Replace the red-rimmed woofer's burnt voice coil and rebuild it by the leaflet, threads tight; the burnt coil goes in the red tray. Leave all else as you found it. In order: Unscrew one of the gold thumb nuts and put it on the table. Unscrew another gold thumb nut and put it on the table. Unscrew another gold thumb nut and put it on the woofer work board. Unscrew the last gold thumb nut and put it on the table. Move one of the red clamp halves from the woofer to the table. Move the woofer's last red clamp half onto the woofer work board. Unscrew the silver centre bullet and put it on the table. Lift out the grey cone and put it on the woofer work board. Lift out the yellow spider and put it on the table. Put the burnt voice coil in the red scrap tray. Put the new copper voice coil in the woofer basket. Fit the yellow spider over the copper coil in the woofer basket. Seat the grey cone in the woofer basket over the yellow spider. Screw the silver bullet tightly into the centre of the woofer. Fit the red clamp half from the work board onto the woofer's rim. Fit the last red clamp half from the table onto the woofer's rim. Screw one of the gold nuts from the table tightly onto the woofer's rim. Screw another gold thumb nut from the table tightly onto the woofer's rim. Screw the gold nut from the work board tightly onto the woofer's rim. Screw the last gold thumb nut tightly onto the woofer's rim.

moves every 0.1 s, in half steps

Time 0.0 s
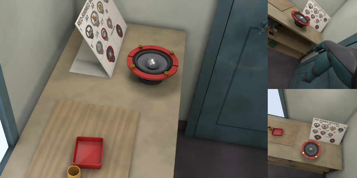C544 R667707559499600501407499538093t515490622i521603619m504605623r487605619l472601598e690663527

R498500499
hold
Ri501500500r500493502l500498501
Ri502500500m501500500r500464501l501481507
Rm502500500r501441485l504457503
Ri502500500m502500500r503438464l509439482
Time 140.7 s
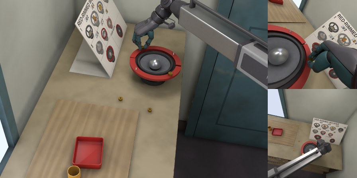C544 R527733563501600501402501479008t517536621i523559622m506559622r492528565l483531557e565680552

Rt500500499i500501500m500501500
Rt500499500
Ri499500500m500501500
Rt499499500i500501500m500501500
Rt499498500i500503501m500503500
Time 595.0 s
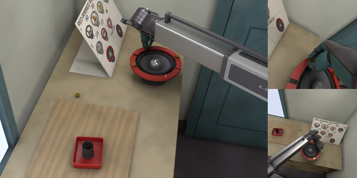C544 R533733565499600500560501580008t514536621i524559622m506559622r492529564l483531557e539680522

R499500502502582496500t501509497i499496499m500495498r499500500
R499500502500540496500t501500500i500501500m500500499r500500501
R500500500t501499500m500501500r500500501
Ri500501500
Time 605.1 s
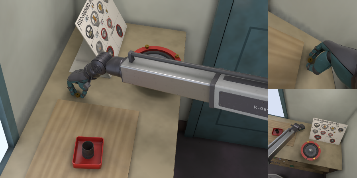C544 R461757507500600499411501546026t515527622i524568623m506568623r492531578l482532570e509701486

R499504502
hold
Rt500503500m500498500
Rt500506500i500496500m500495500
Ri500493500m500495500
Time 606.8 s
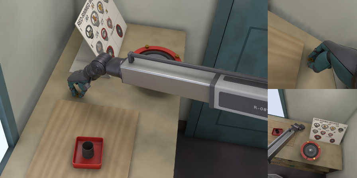C544 R461757507500600499411501546011t516535622i523561623m506561623r492529571l483530563e508701486

R500448500
R502424501
R502412501
R501404503500498500500
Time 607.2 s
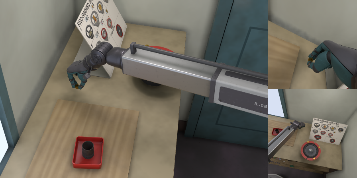C544 R461745507500600500411500546011t516535622i523561622m506561623r492529570l483531562e509688486

R505408504500494500500
R533426514500480500500
R568446524500460500500
R596472531498442499500t500505499m500496499r500500498l501500500
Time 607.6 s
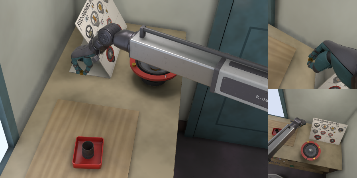C544 R466727509500600500407500536011t516535622i523561622m506561623r492529570l483531562e517674491

R612492534498432499500t500506498i500497499r500500497l501500499
R616502531498430499500t500507498
R617502530498428499500r499500496l501500499
R618502526498426499500t501507498m499496498l500500499
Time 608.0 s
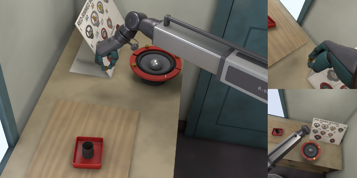C544 R490725516500600501401500487010t515535622i524560622m507561623r492529568l483531561e538673508

R618502522496426498500
R615504515496428498500
R616504512496428498500
R616504507497428496500
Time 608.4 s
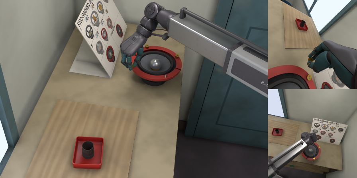C544 R515725519499600501422500438010t516535622i524560622m506560623r492529567l482531559e553673521

R614502504497432496500
R608502501497460496500
R603502499
R588502493499502497500
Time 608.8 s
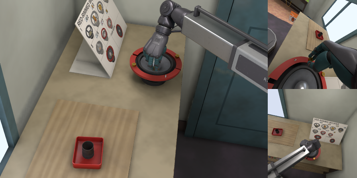C544 R539725520499600500450500413010t516535622i524560622m506560623r492529566l482531559e568673525

R568502493499506497500
R538504496
hold
Rt500505498m500497499r500500498
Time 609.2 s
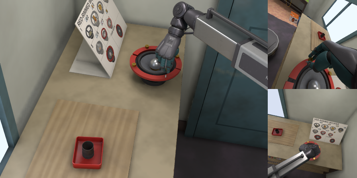C544 R552725519500600500448500415010t516535622i524560622m506560623r492529566l482531559e576674523

Rt500504499i499498500m500498500r500500499l501500502
Rr500500501
Rm500498499l501500503
hold
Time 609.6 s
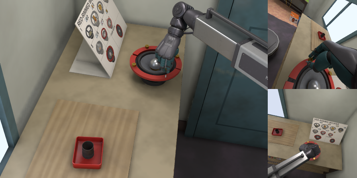C544 R552725519500600500448500415011t515535622i523561623m506560623r492529568l483531560e576674523

hold
hold
R496516498
R493530497
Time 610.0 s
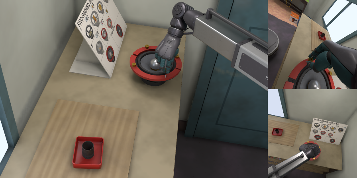C544 R552726519500600500448500415011t515535622i523560622m506560623r492529568l483531561e576675523

R495530497
R496522498
R498512499
hold
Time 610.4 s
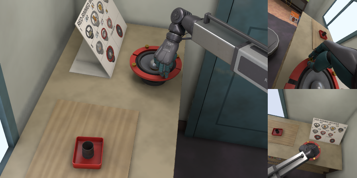C544 R551732518501600500448500415011t515535622i523560622m506560623r492529568l483531561e575679523

hold
R497502501500486500500t501507498m500497499r500501500l501500502
R497504501500470500500t501511496i499495499m500495498r500500498l501500500
R497506501500456500500t502514494i499493498m500493497r500500496l501500499
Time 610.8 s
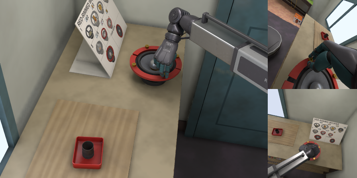C544 R551732518500600500457500409010t516535622i523560622m506560622r492530569l483531562e573679524

R498504499500450500500t501516493i499492498l501500497
R498504499498456499500t501517493i499492498m500493497r500500496
R498504499498472499500t500520491i498490497m500492497r500500496l501500498
R498504499500526500500t499521491i498489497
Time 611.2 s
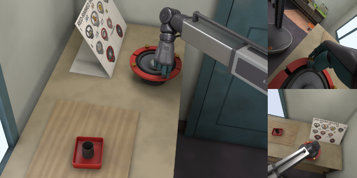C544 R551733518500600500486500401008t519536621i523560622m506557622r492529565l483531558e565680526

R500504500502580501500t498520491m500494497
R501504498500606500500t498520491
R498504499500614500500
R497502501502614501500t501518493i499493498
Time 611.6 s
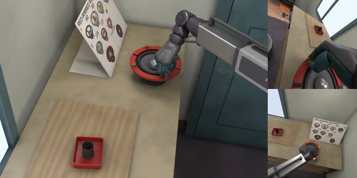C544 R551733518501600500434500425008t514535621i523558622m506558622r492529564l483530557e582680518

R497502501502612501500t502517493i499494498m500494498
R497502501502612501500t503516494
R497502501502612501500t503514495i499495499m500495499
R497502501504614502500t503517493i499493498m500493497
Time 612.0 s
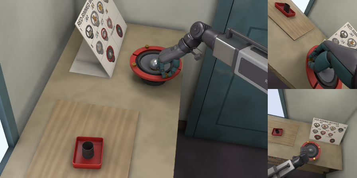C544 R551733518501600499400501509008t514535621i524559622m506559622r492529564l483530557e592679499

R499502502504612500500t503520491i498491497m500492496
R499502502504608500500t503519492
R499502502504604500500
R499502502504606500500t503520492
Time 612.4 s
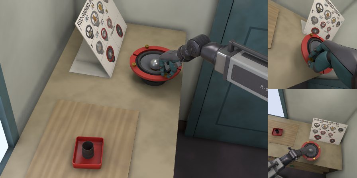C544 R551733518501600499438501578008t515536621i524559622m507559622r492529564l483530557e588679480

R499502502503606499500i498490497
R498502504503608499500
R498502504503612499500
R498502504503612499500
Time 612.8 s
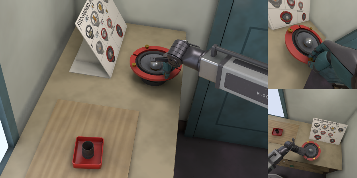C544 R551733517500600499513501599008t515536621i524559622m507559622r492529564l483530557e571679474

R498502504503612499500
R499502502501610498500
R499502502501610498500
R499502502501612498500
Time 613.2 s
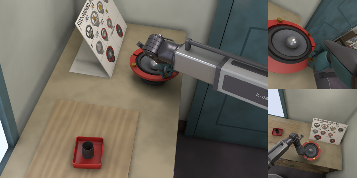C544 R551733517499600500582501557008t515536621i524559622m507559622r492529564l483530557e551680483

R499502502499610497500t503518492m499492497
R499502502499580497500t501509497i499496499m500497499r500500499
R499502502499534497500t500499500i500501500m500501500r500500501l500501500
R500502500498508499500r499500500l499500500
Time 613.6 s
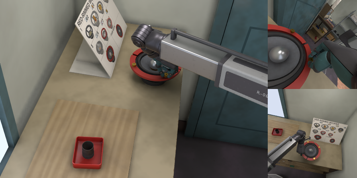C544 R551733518500600501600500504009t515535621i524560622m507560622r493529564l483531557e542680496

Rt500499500i500501500r499500500l500499500
Rt500499500i500501500m500501500r500500499l501500500
Rt500498500i500502500m500502500l501500500
Rt500496500i500504500m500505500
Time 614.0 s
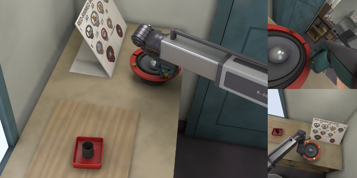C544 R551733518500600500600500504014t515533621i524562622m507562622r493529564l483530557e542681497

Ri500504500
Rt500496500i500502500m500502500
Ri500499500
Ri500497500
Ri500497500
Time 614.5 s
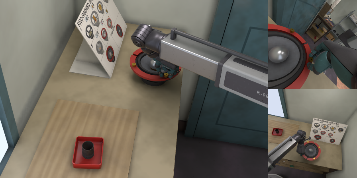C544 R551733518500600500600500504019t514530621i524564622m507565622r493529564l483530557e542681497

hold
hold
R499498502500454500500
R499496502499408502500t501500500
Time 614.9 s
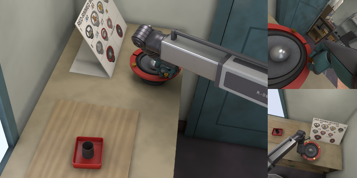C544 R551733518500600500598500517019t514530621i524562622m507564622r493529564l483530557e543680493

R500496500500392500500t501499500i500501500r500500502l500500502
R500496500500390500500i500502500m500501500r499500503l500501505
R500498500500388500500t500499501i500503501m500502501r499501510l500500505
R501498498502388501500i500503501r499501508l500501509
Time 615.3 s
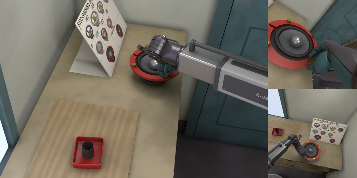C544 R551733518500600499555501584021t515529621i524564623m507565622r492529568l482531560e558679478

R503498499502388501500l500501505
R502498501499390502500i500501500r500501505l500502507
R502498501499392502500r500501503l500501505
R502498501501392503500r500501503
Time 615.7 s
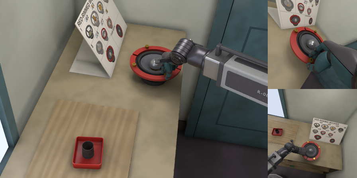C544 R551732517501600499475502597023t515528622i524566623m507566623r492531577l482532568e579678475

R502498501501394503500
R501498503498398504500
R498500504498396504500
R498500504498394504500l500501501
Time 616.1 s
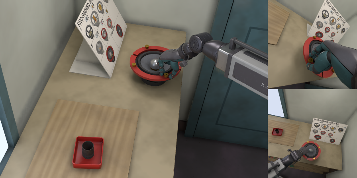C544 R551732517501600500414501551023t515528622i524566623m507566623r492531578l482532570e592678487

R498502504497390501500
R498502504497388501500
R498500504496386503500l500500501
R500500504496388503500
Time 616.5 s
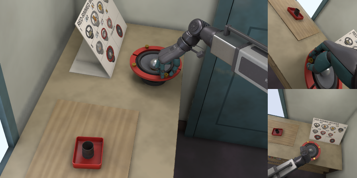C544 R551732518501600501404501471023t515528622i524566623m507566623r492531578l482533570e589679508

R498502504496388500500
R498502504496390498500
R496500503496390498500
R496500503496390498500
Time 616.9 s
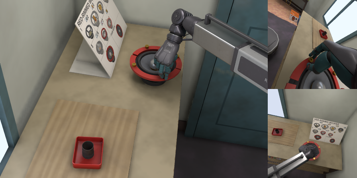C544 R551733518500600501448501415023t515528622i524566623m507566623r492531578l482532571e574680523

R497500501496420498500
R497500501498466499500
hold
hold
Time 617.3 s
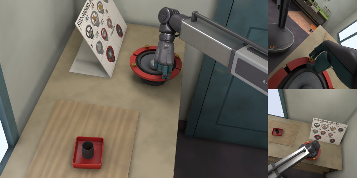C544 R551733518500600500491500400023t515528622i524566623m507566623r492531578l482532571e564680526

Rt500503500i500495499m500497500
Rt500506500i500493499m500495500
R500500500m500495500
Rt500505500i500499500m500495500
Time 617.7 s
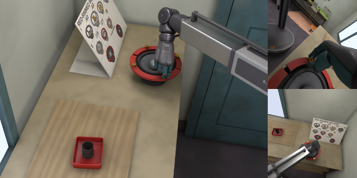C544 R551733518500600500491500400014t515533622i524561623m507562623r492531578l482532571e564680526

Rt500503498i499500500m500499499l501500500
Rt501509496i499497499m499497498r500499496l501499497
R499500502500514500500i499496499l502499496
R500500500500554500500t501509497i499495499m500496498r500499496
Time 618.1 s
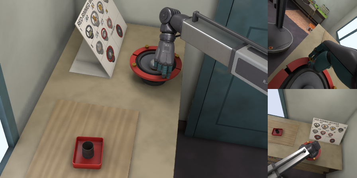C544 R551733518500600500482500402010t515536621i524562623m506560622r492531575l483531567e565680526

R501500498501592498500t501510496i499493498m500496498r500499496l502500496
R501498498500608500500t502512496i498492498m500495498r500499496l501499496
R499498497502612501500t503514495i498492498m500494498r500499496
R499498497502612501500t503517493i498491497m500493497r500499496l501499496
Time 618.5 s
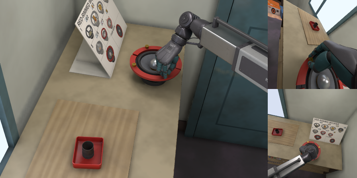C544 R551733518501600500423501437009t514535621i523561622m506559621r492530572l483530563e583680518

R499498497502610501500t503518492i498490497r500499496l501500496
R499498497504612502500r500499496
R499498497504612502500t504520492i498489497m499492497r500499496l500500498
R499498497502610501500r500499496l500500498
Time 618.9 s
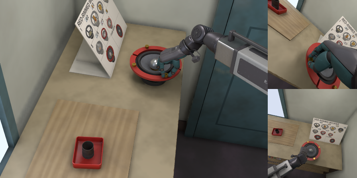C544 R552733518501600499403501525009t515536621i523561622m506559622r492528567l483530559e593679497

R497498496503608499500
R496498498504606500500
R496498500504604500500t502518492i499488496r500501498l500501499
R496498500504604500500
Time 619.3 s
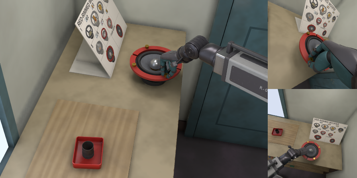C544 R551733517500600498450502586008t515536621i524560622m505559622r492528565l483531557e587679480

R496498500504606497500
R496498500504608497500r499501498
R496498503504610497500
R496498503504612497500
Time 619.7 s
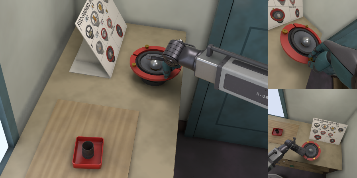C544 R551733517499600499528501596008t514536621i525559622m505559622r492529564l483531556e570679474

R496498503503612499500
R496498503501610498500
R496500503499612497500
R496500503499612497500
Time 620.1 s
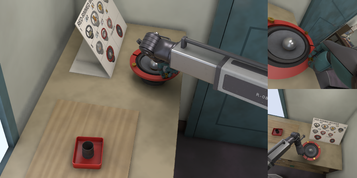C544 R551733517499600500590501544007t514536621i525559622m505559622r492529564l483531556e550680484

R498498504499606497500t503515494i498492498m500494497r500500499
R498498504499570497500t501506498i499497499m500498499
R499498502499526497500t500499500i500500499m500501500r499500500
Ri500501500r499500500
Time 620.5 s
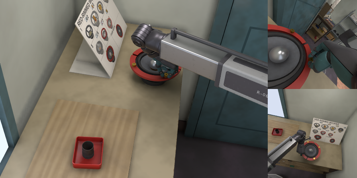C544 R551733518500600500600500504011t514535621i525561622m505560622r492529564l483531556e542680497

Rt500499500r500501500
Ri500501500m500501500r500500499
Rt501498500i500502500m500503500r500500499
Rt501497500i500504500m500504500
Ri500503500
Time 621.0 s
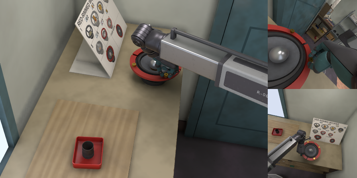C544 R551733518500600500600500504014t514533621i525562622m506562622r492529564l483531556e542680497

Rt500497500i500502500m500502500r500500503l500499504
R499500502500496500500t500497500i499502500m500502500r500499506l500499507
R499500502500460500500r500501509l500500506
R500500500499416502500i499501501l500501509
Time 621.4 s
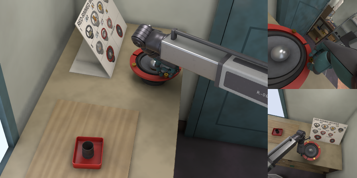C544 R551733518500600500599500516021t514529621i524566622m506566622r492529570l482530562e543680494

R501498498500392500500m501501501
R501498498500390500500r499502505l500502507
R501498498500390500500r500501503l500501502
R500498500500388500500r500501503l500501502
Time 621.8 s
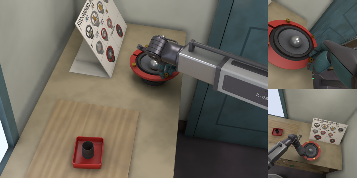C544 R551733518500600499556501583023t514529621i524566623m506567623r491531577l482532569e558679478

R502498501500388500500l500501502
R502498501501390503500
R503498499501390503500
R501498498499392502500
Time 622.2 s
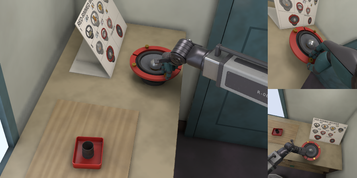C544 R551732517501600499477501597023t514529621i524566623m507567623r492531578l482533570e579679475

R500498500498394504500
R500498504498396504500
R500500504498396504500
R498500504498392504500
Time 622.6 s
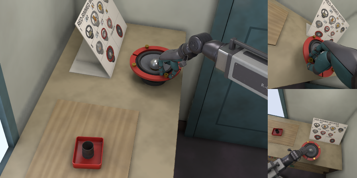C544 R551732517502600500415502553023t514529621i524566623m507567623r492531578l482533570e591678486

R498500504498388504500
R498502504496388503500
R498502504496388503500
R498500504497388501500
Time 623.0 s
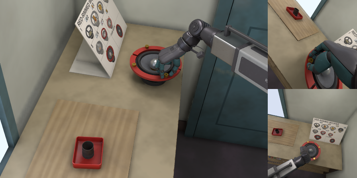C544 R551732518500600501404501473023t514529621i524566623m507567623r492531578l482533570e590679507

R498500504497390501500
R498500504496390500500
R498502504496390498500
R496502503497390496500
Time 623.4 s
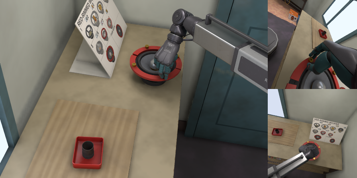C544 R551733518499600501455501411023t514529621i524566623m507567623r492531578l482533570e574680523

R497500501496418498500
R497498501496462498500
hold
hold
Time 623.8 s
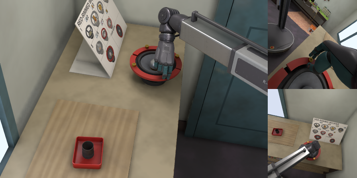C544 R551733518500600500491500400023t514529621i524566623m507567623r492531578l482533570e564680526

Rt501499501i500499500m500498500
Rt501503501i500495500m500495500
Rt500504500i500494499m500494499
Rt500505500i500494499m500494500
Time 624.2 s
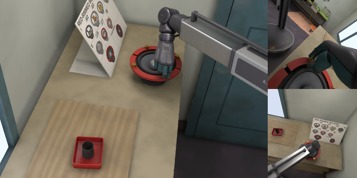C544 R551733518500600499491499400015t515531622i524562623m507562623r492531578l482533570e564680526

Rt500505500
Rt500503499i499500500m500499499
Rt501509496i499497499m499496497r500499497l501499498
Rt502517492i498492498m499491495r500499496l501499496
